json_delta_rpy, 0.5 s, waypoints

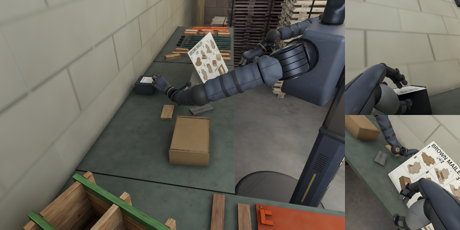R 431 -117 955, 7 12 -99, 53 84 14, 31, tips 15 24 124, 24 70 125, 6 70 125, -10 40 66, -22 39 60. L 771 274 898, 89 -21 -40, -45 -34 -82, 31, tips 15 -23 125, 24 -70 125, 7 -70 125, -10 -40 66, -21 -39 60. Base. Camera -246 991 1528, 64 -51 -58, -65 -76 -4

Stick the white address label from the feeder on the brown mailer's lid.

{"right": {"position": {"x": -0.7, "y": 0.4, "z": 0.4}, "rotation": {"roll": 0.0, "pitch": -0.1, "yaw": 0.4}, "thumb": {"thumb_x": 0.1, "thumb_y": -0.2, "thumb_z": 0.0}, "index": {"index_x": -0.2, "index_y": -0.8, "index_z": -0.4}, "middle": {"middle_x": 0.0, "middle_y": -0.2, "middle_z": 0.2}, "ring": {"ring_x": -0.1, "ring_y": 0.1, "ring_z": -0.6}, "little": {"little_x": 0.6, "little_y": 0.0, "little_z": -0.2}}, "left": {"position": {"x": -0.4, "y": 0.6, "z": 0.2}, "rotation": {"roll": 0.0, "pitch": 0.0, "yaw": 0.1}, "grip": 0.13, "thumb": {"thumb_x": 0.1, "thumb_y": -10.2, "thumb_z": 0.0}, "index": {"index_x": 0.0, "index_y": 10.9, "index_z": 0.1}, "middle": {"middle_x": 0.0, "middle_y": 9.9, "middle_z": 0.9}, "ring": {"ring_x": -0.1, "ring_y": -0.2, "ring_z": -1.0}, "little": {"little_x": 0.3, "little_y": -0.8, "little_z": -0.5}}, "base": {"forward": -0.4, "left": 0.0, "turn_left": -0.1}}
